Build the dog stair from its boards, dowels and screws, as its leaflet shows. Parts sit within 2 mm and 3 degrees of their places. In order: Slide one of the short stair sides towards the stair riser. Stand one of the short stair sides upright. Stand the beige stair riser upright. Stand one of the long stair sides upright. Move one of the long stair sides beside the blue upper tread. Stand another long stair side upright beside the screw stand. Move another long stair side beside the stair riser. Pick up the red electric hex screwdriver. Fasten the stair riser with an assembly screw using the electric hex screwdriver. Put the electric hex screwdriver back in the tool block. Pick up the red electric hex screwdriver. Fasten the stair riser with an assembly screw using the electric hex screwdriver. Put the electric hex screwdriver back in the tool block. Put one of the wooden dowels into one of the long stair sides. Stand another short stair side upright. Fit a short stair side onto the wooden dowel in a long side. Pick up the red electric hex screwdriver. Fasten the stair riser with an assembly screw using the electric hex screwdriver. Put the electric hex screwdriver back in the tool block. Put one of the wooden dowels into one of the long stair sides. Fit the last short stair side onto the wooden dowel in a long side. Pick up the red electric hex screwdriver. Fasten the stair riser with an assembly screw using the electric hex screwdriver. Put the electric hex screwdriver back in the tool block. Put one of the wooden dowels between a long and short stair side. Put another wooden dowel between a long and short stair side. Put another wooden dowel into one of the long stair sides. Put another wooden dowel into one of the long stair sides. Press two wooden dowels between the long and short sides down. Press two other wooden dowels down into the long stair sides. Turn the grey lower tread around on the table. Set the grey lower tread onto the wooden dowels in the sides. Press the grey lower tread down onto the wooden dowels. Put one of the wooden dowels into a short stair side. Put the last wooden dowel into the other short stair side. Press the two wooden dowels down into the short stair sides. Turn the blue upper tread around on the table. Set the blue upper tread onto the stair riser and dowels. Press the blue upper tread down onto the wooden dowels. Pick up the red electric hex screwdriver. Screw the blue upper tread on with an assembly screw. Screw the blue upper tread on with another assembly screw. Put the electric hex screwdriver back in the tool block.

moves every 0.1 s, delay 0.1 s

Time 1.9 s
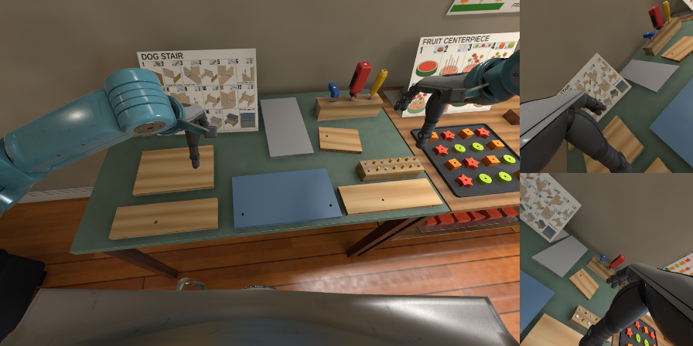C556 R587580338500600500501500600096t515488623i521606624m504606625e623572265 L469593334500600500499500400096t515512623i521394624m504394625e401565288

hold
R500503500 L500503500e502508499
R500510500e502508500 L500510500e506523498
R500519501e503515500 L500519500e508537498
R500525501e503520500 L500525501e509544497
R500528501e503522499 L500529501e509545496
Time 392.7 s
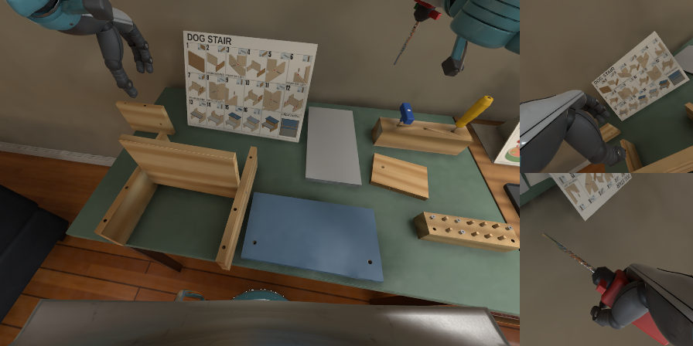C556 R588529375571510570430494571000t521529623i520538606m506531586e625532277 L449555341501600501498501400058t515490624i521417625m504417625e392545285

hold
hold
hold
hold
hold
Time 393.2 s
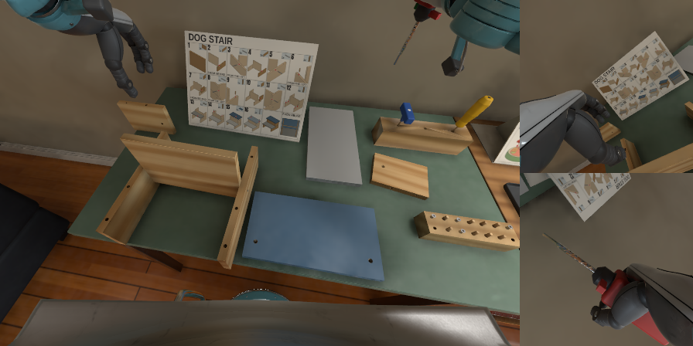C556 R588529375571510570430494571000t521529623i520538606m506531586e625532277 L449555341501600501498501400058t515490624i521417625m504417625e392545286

hold
R512505502499502501500
R525510503499505501500
R538515505500508500500
R544517506500509500500
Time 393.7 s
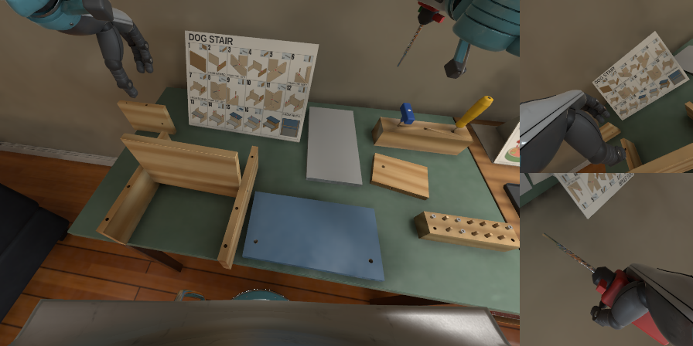C556 R595532376574511567434494574000t521529623i520538606m506531586e627534275 L449555341501600501498501400058t515490624i521417625m504417625e392545286

R548519507499510501500
R550519507499510501500
R550520507499510501500e505504492
R550520506500510501500e503503495
R550519507500510501500
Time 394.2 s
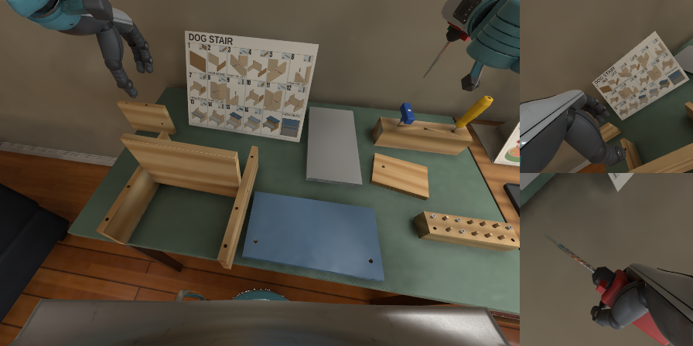C556 R618541379583511554446494584000t521529623i520538606m506531586e630537271 L449555341501600501498501400058t515490624i521417625m504417625e392545286

R549520507499510501500
R549521507499510501500
R547523507499510501500
R540531506500508501500
R529540504500506501500
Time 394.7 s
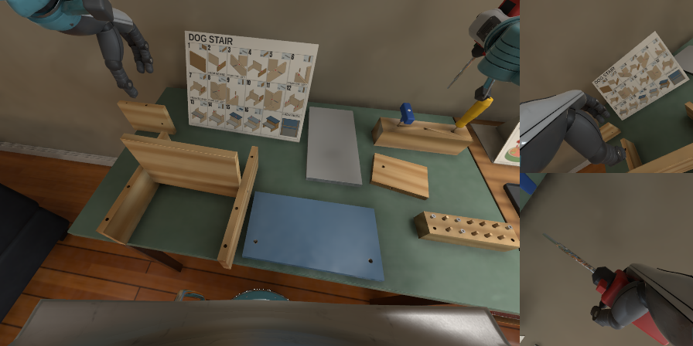C556 R647554382592512536464494593000t521529623i520538606m506531586e628542273 L449555341501600501498501400058t515490624i521417625m504417625e392545286

R515548502e493517508
R505550501e493516506
R500545500
R499539499
R499530499
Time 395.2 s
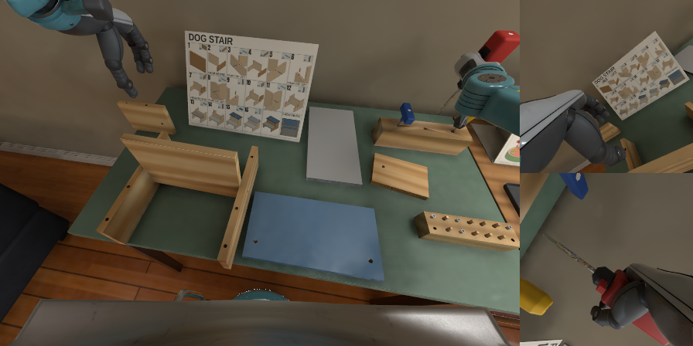C556 R653578383594512533468494595000t521529623i520538606m506531586e625551276 L449555341501600501498501400058t515490624i521417625m504417625e392545286

R500522500
R499511500
hold
hold
hold
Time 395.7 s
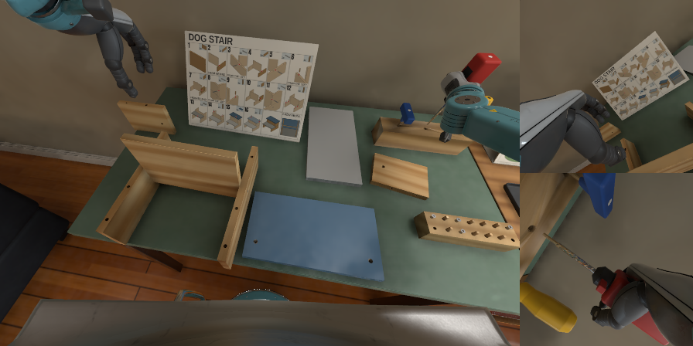C556 R653586383594513533468494594000t521529623i520538606m506531586e623554277 L449555341501600501498501400058t515490624i521417625m504417625e392545286

R500499500
R500500500
R500502500
R500505500
R500506500500501500500
R500505500
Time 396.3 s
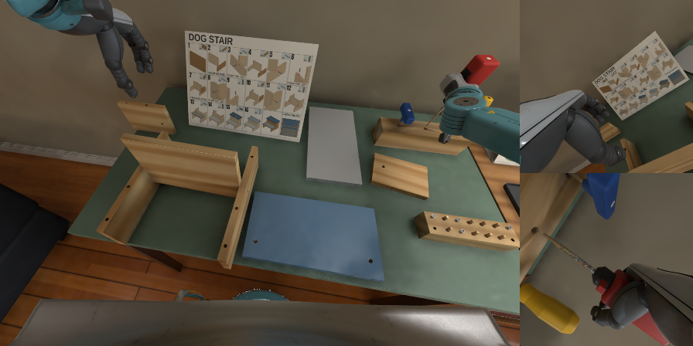C556 R653588383594512532468494595000t521529623i520538606m506531586e622555277 L449555341501600501498501400058t515490624i521417625m504417625e392545286

hold
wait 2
R500501500
R500503500
R500505500
R500506499
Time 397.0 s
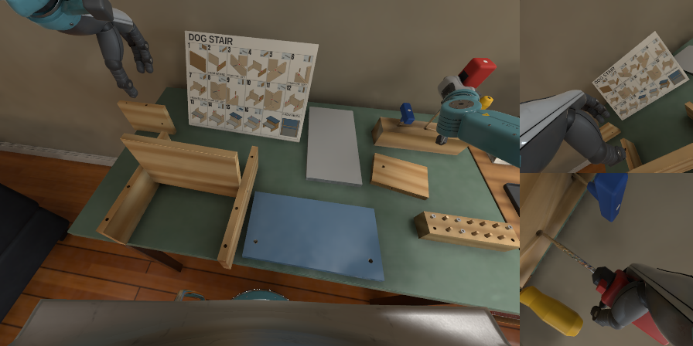C556 R653589383594512532469494595000t521529623i520538606m506531586e622556278 L449555341501600501498501400058t515490624i521417625m504417625e392545286

R499506500
R499505500
R500505500
R500505500
R500499500
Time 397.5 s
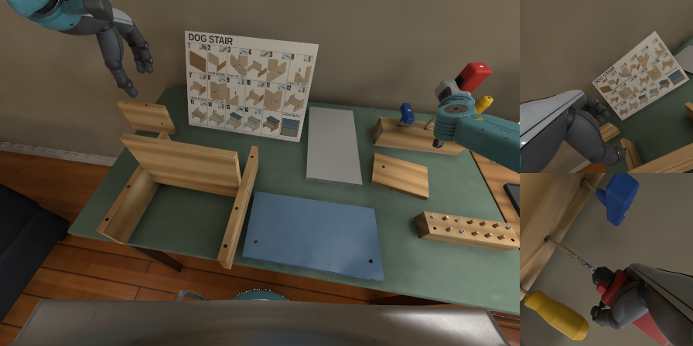C556 R653592383594512532469494595000t520529623i520538606m506531586e621558278 L449555341501600501498501400058t515490624i521417625m504417625e392545286

hold
R500499500
hold
hold
hold
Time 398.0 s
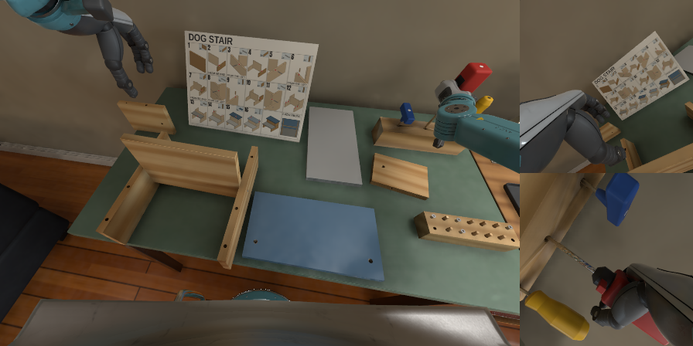C556 R653592383594512532469494595000t521529623i520538606m506531586e621557278 L449555341501600501498501400058t515490624i521417625m504417625e392545286

R500499500
R500493500
R500487500
R500488501
R500495503
